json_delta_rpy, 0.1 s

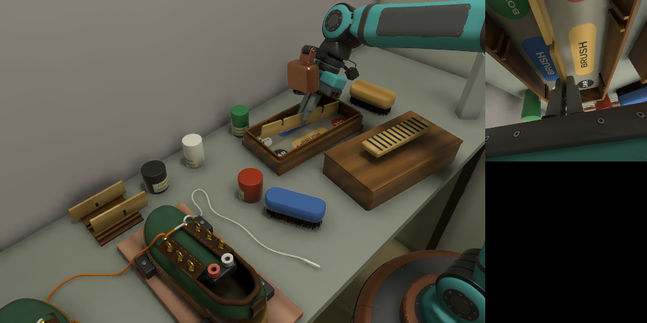R 555 18 67, 11 49 -86, -98 22 0, 4. Camera 128 693 629, 51 -54 -67, -75 -66 -4

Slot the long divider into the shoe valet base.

{"arm": {"position": {"x": 0.1, "y": -0.5, "z": 4.6}, "rotation": {"roll": 1.8, "pitch": -0.6, "yaw": -0.1}, "grip": 0.00}}
